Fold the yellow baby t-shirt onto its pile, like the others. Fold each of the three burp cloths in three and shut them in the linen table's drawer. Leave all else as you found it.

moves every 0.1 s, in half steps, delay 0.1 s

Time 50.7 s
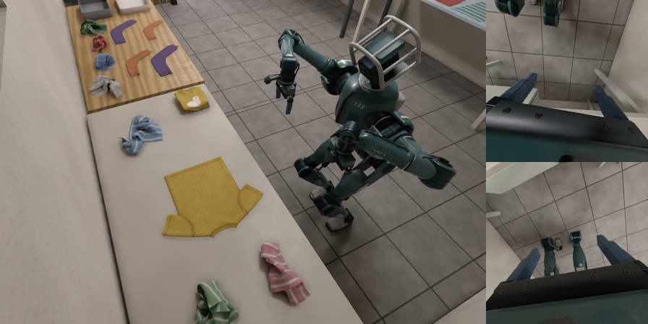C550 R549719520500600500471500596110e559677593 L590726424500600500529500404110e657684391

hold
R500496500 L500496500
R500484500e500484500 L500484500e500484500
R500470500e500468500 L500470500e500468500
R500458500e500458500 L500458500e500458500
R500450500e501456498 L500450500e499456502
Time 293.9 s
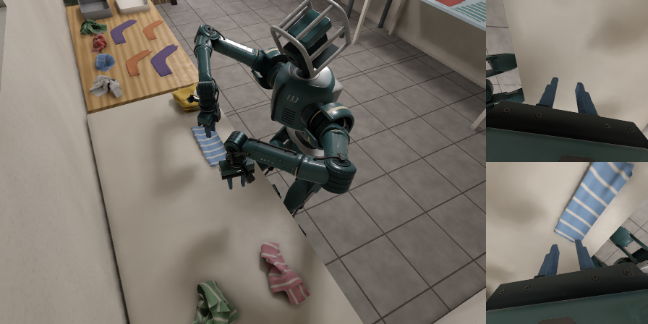C550 R469714466500600500534500594032e465649540 L495714398500600500404500474035e565657367

B499540501
B499540500
B499539500
B499539500
B500538500
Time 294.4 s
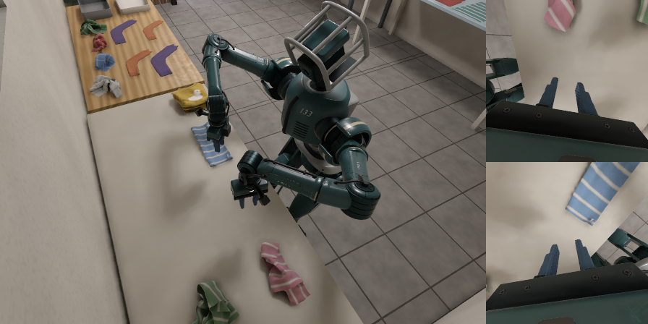C550 R479714446500600500534500594032e474649520 L505714378500600500404500474035e575657348

B500537500
B499536500
B499535500
B499534500
B499532500
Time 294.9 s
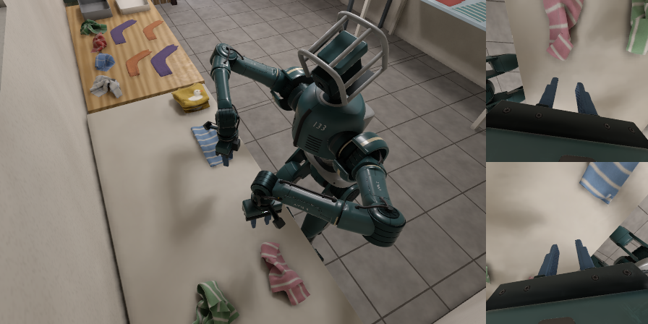C550 R488714428500600500534500594032e483649502 L514714360500600500404500474035e583657330

B499530500
B500527500
B500525500
B500523500
B499520500
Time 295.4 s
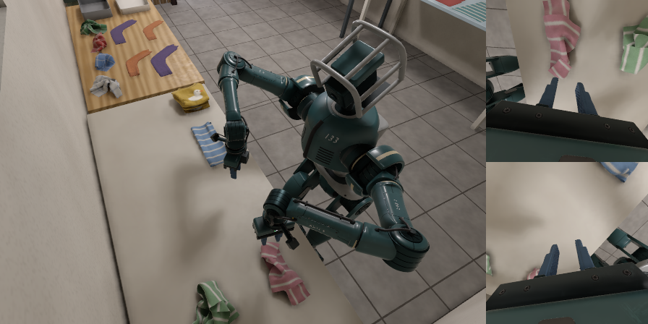C550 R495714414500600500534500594032e490649488 L521714346500600500404500474035e590657316

B499517500
B500515500
B500512500
B500509500
B500506500
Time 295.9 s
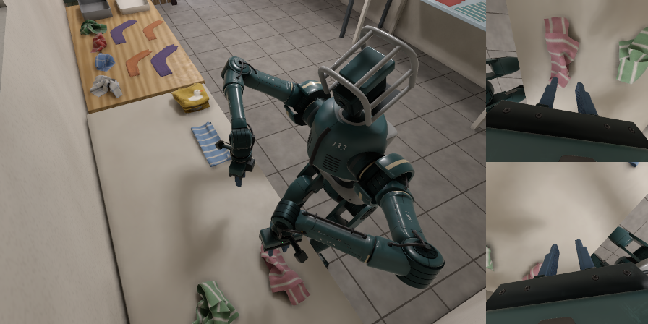C550 R499714406500600500534500594032e494649480 L525714338500600500404500474035e594657308

hold
hold
hold
hold
hold
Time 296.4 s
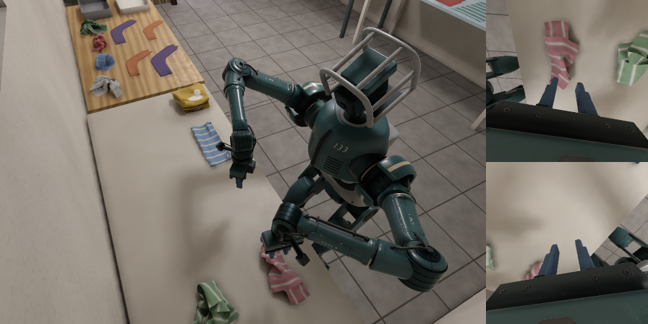C550 R499714405500600500534500594032e495649479 L526714337500600500404500474035e595657307

L500500500500506503500
L502500501503510507500
L503500500503514510500
L503502500503516510500
L503502500503518510500
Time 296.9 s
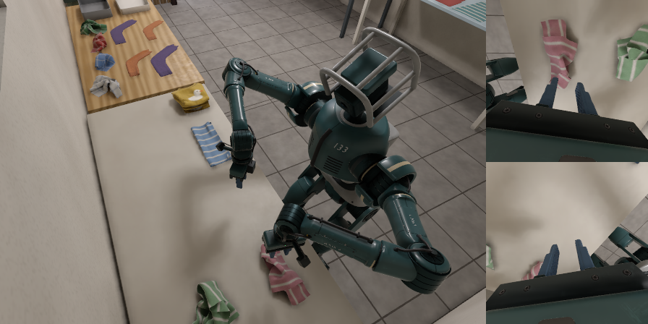C550 R499714405500600500534500594032e495649479 L526714337495600501402496480035e598658306

L502502501502520511500
L503504502501520513500
L504504501504520512500
L504504501505522513500
L503506500504524515500
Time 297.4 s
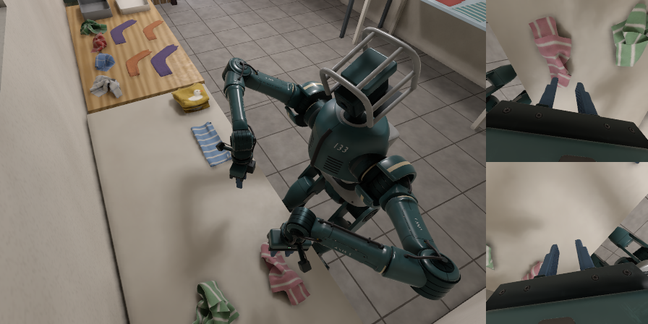C550 R499714405500600500534500594032e495649479 L527714337486599505401486498035e604662303

L503508502502524514500
L503508502502526514500
L504508501504526515500
L504510501506526516500
L504512501504526515500
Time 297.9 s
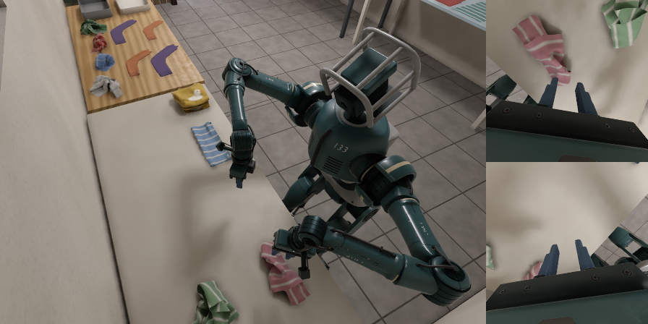C550 R499714405500600500534500594032e495649479 L528716337475596513406472520035e612668301

L503512502504526515500
L503512502504526515500
L504512501504528515497
L504514501506528516500e526514501
L502514501506526516500e526510501
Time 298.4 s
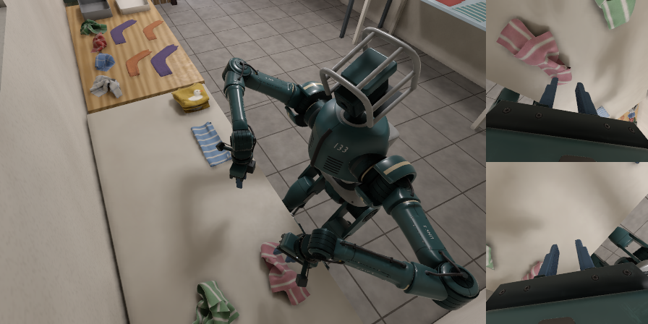C550 R499714405500600500534500594032e495649479 L529720338466591525419458541033e619673301

L503514502504526515500
L503514502504526515500
L503516502504524515500
L503516502505522513500
L502518504509522511500
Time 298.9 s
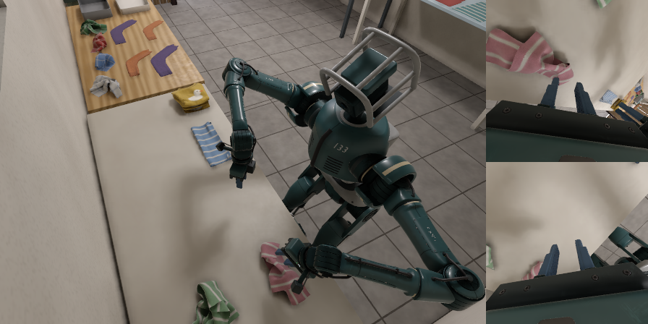C550 R499714405500600500534500594032e495649479 L530724338461584538438446556032e625677301

L499520504510522510500
L500522507511520508500
L500524507511520508500
L500524507509518509500
L499522509507516507500
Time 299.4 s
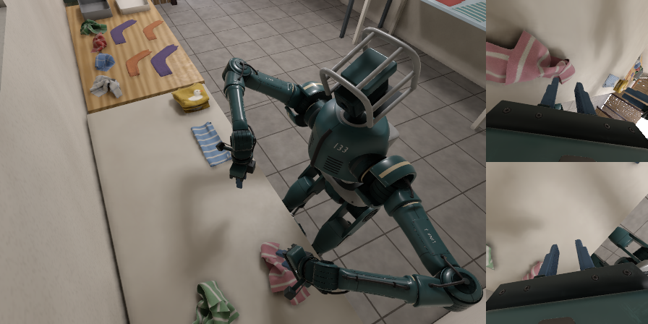C550 R499714405500600500534500594032e495649479 L530729340462576553455435561032e625680301

L499520509508514506500
L498518506507512505500
hold
L500504500502502501500
L500500500
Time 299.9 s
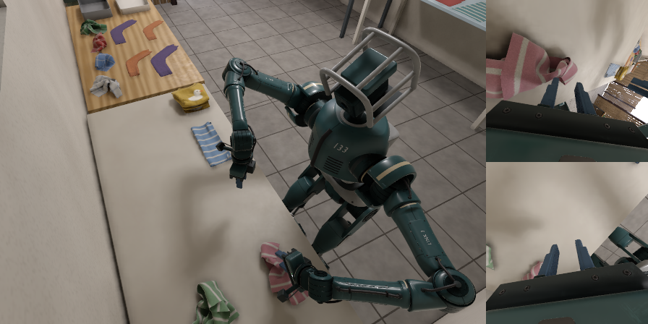C550 R499714405500600500534500594032e495649479 L530734341465571561465429562032e623682300

hold
L500500500
L503504502
L505508503502498501500
L507510505503496502500
L508510506
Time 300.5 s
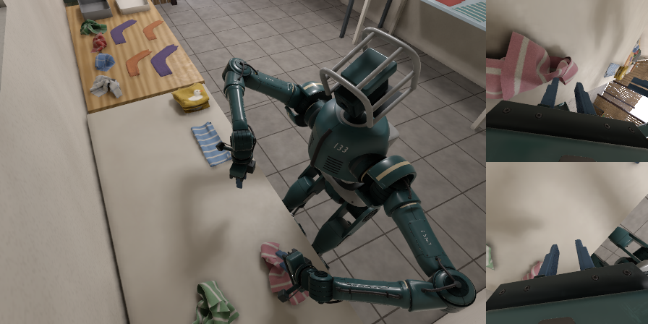C550 R499714405500600500534500594032e495649479 L530735342465570562465429561032e623682300

L507512507503496502500
L504512508503496502500
L503512510506496502500
L501512508506496502500
L500512510505496503500
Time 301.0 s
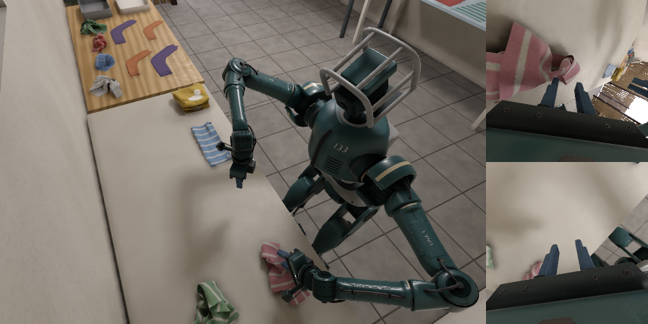C550 R499714405500600500534500594032e495649479 L532738344461567563465426557032e626683301

L497512510503496502500
L496512512
L492512514
L491510516
L490506515
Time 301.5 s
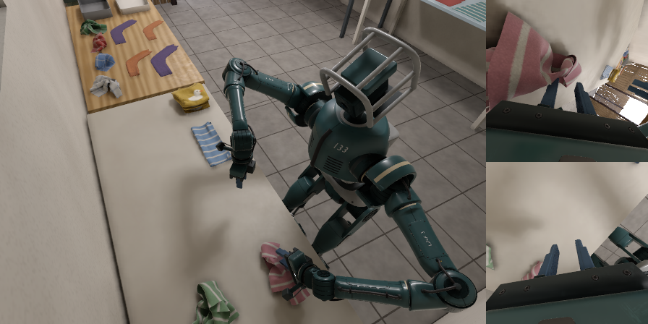C550 R499714405500600500534500594032e495649479 L531742347458565564464424554032e625685301

L490504515
L488502514
L489502512e488494496
L489500509e487494498
L490500507502500501500e487496498
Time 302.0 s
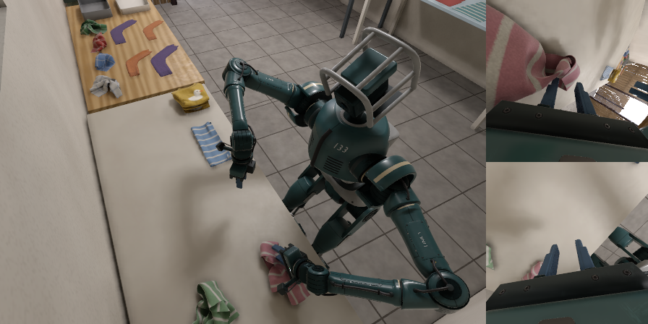C550 R499714405500600500534500594032e495649479 L528743351458565564464424554032e621684300

L491502506
L495500504
hold
hold
hold
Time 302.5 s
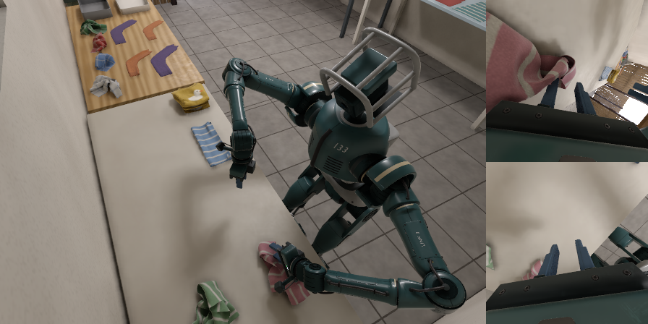C550 R499714405500600500534500594032e495649479 L527743352458564564465423554032e619684300

L499504502
L498506503500500500497
L498508506
L497506508
L497504508
L494504508
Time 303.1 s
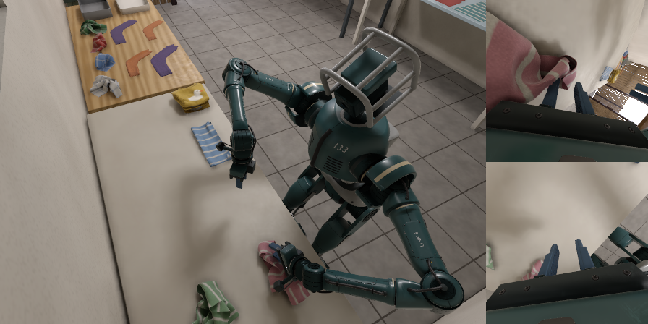C550 R499714405500600500534500594032e495649479 L526744353458564564465423554029e618684300

L493504507
L490502507
L490500507
L489498505
L490498500
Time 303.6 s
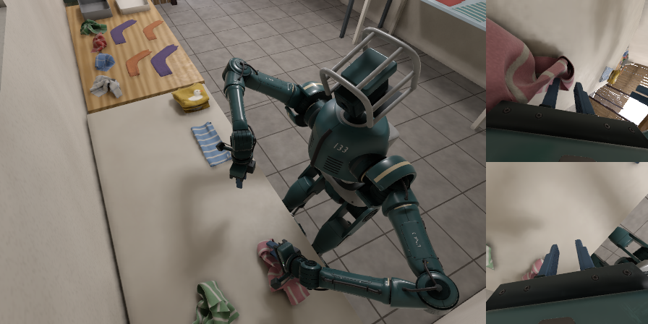C550 R499714405500600500534500594032e495649479 L524745355458564564465423554029e615685300

L490498500
L492498501
L493498500
hold
hold
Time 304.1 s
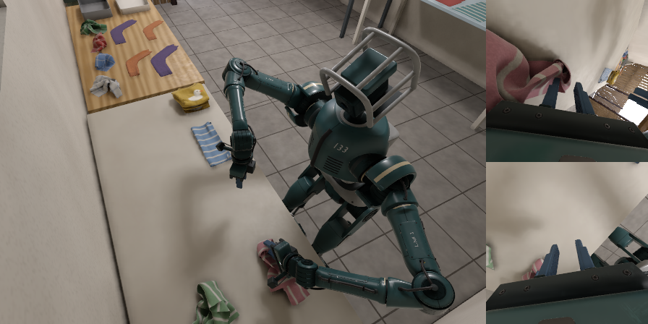C550 R499714405500600500534500594032e495649479 L522744356458564564465423554029e613684300

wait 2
L499502502
L498502503500500500494
L498502503
L499502502500500500493
L500504500
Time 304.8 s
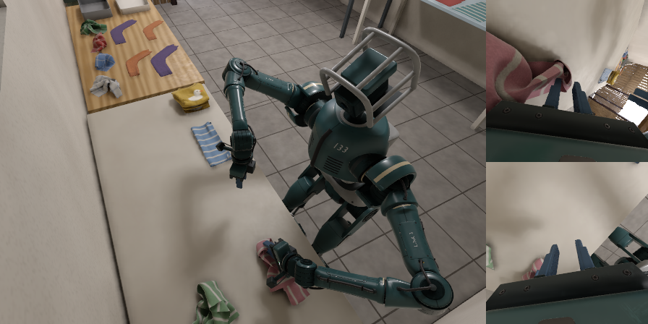C550 R499714405500600500534500594032e495649479 L521745356458564564465423554019e612685300

L500504500500500500495
hold
L500502500500500500496
hold
L500502500500500500495
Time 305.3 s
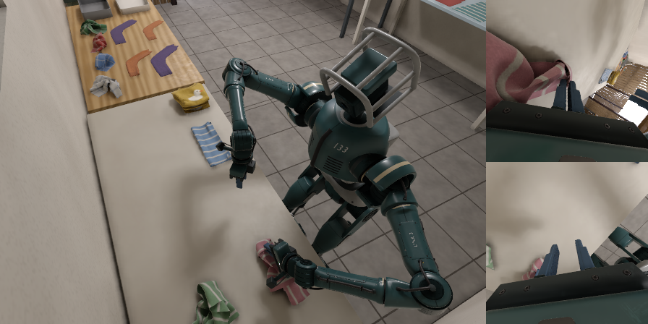C550 R499714405500600500534500594032e495649479 L521745356458564564465423554005e612685300

L500502500
hold
L500502500
hold
hold
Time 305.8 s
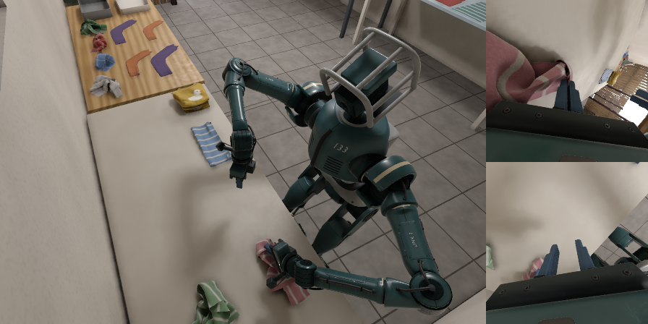C550 R499714405500600500534500594032e495649479 L521746356458564564465423554002e612685300

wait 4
R498500499498504496500 L500494500497498498500
R497500498495506494500 L500490500494498498500
R494500498493508493500 L500488500492498497500
R494498498494508491500 L498486499492496497500
R492498497494510491500 L500484500491496496500
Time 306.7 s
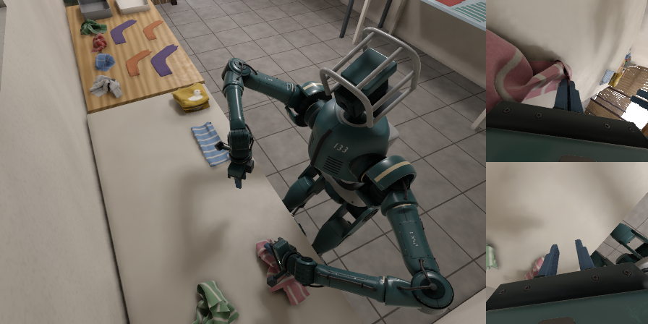C550 R499714404504600497537501593032e494650480 L521744356458567561463426556002e612683300

R492498497493510490500 L500484500491496496500
R494500498493512490500 L500484500491498496500
R494500498491512489500 L500482500490498493500
R493498495491512489500 L500482500490496493500e492474501
R492498497491512489500 L497480500489496495500
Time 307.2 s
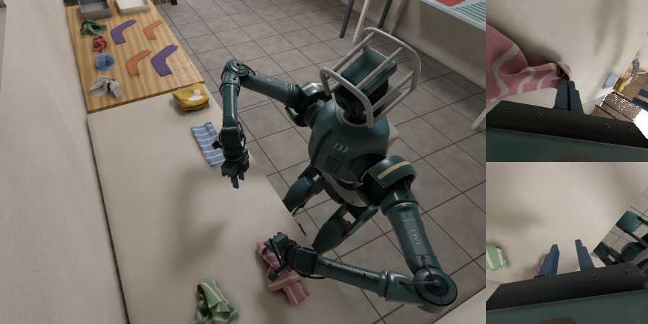C550 R497713404513599489547504588032e493654484 L521740356459574554458433561002e611679300

R492498497489514487500 L497478500489496495500
R493498495490514486500 L498478499489496495500
R492498497490514486500 L498478499489496495500
R492498497489514485500 L498476499487496494500
R492498497488516486500 L498474499487496494500
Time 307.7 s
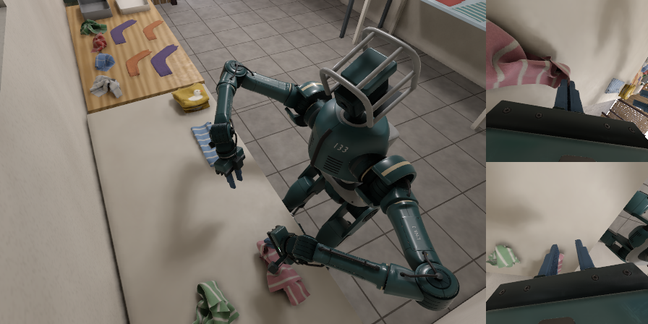C550 R495713403522595478558505581032e491658489 L520734356461581545453441565002e608673301

R492498497489516485500 L497474500486496495500
R495498497489516485500 L498472499486496495500
R495498497489516485500 L497472500486494492500
R496496499489516485500 L497472500486492495500e483466510
R496498499489516485500 L497470500487492498500
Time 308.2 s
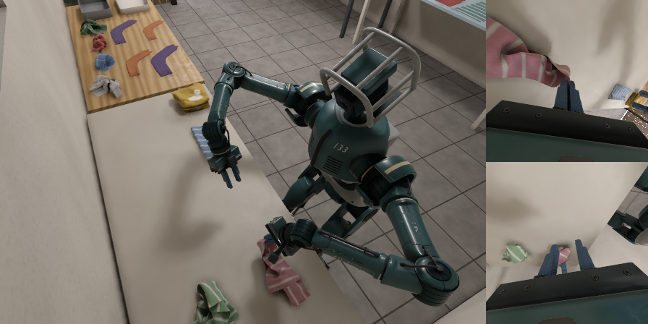C550 R493712402531588464570504571032e491663495 L520726356464588532447453570002e605666302

R497496498488516486500 L497468500487490498500
R498496499487516484500 L493468503487490498500
R498498499486514485500 L493468503487490498500
R498498499485514487500e505514528 L493468503487490498500
R501496498482512487500 L492466504487490498500
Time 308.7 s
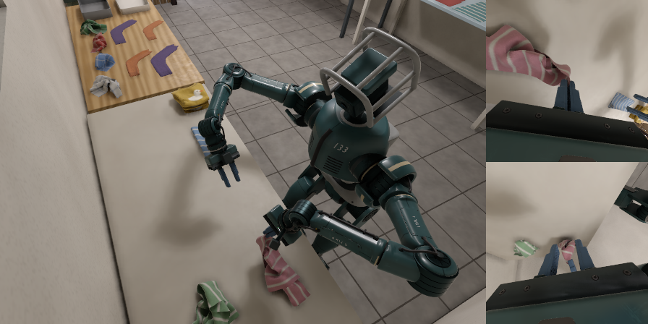C550 R492711401537578449580501560032e491668502 L519718356464591518439462570002e601658305

R501496498479510488500 L490466503487488498500
R501498498478510489500 L489466505486488500500
R502496497480510491500 L489464505486490500500e480460525
R503496495480508491500 L489464505487490498500
R503496495481508489500 L489464505487490498500
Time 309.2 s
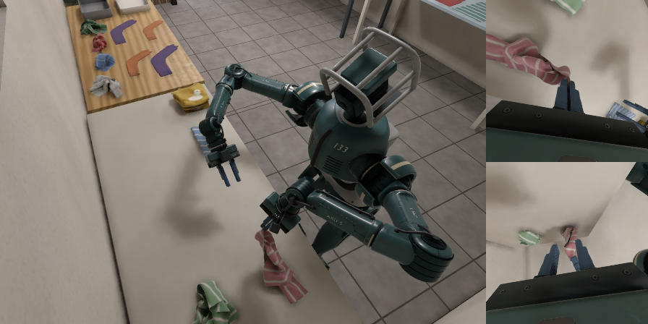C550 R493710401538563432586503551032e493674510 L516708357464593502432472568002e595649310

R502496494481510489500 L487462505487490498500
R503496492480510491500 L487462505487488498500
R503496492480508491500 L487462505486488500500
R503498492481508492500 L489462505484490498500
R503498492483508490500 L489460505485490497500e482464536
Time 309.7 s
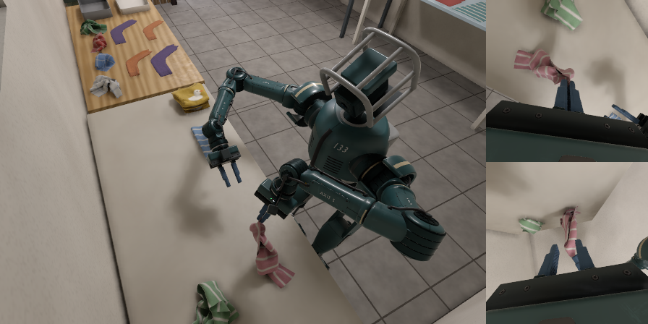C550 R494709399537546419590503543032e495681515 L513698358466593487425481563002e589640318

R505496493484508491500 L488460504487490498500e483464537
R505496493483508493500 L488460504487488498500
R504496491483506493500 L490460503486488500500
R503498492486506492500 L490460503487490501500
R505498493486506492500 L490460503490490500500
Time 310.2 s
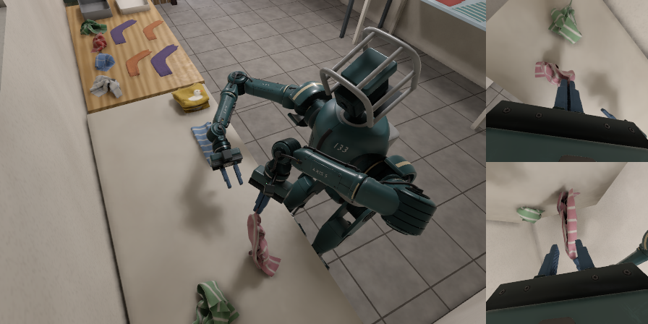C550 R494708397534529411593502536032e496688518 L510687359469591471419491557002e584631327

R505498493487506494500 L490460503492490501500
R502496494487506494500 L490460503492490501500
R502496494489506495500 L490458500492490501500e494480533
R502500497491504496500 L490458500492490501500e494480533
R501498498 L492458501492490501500e494482530
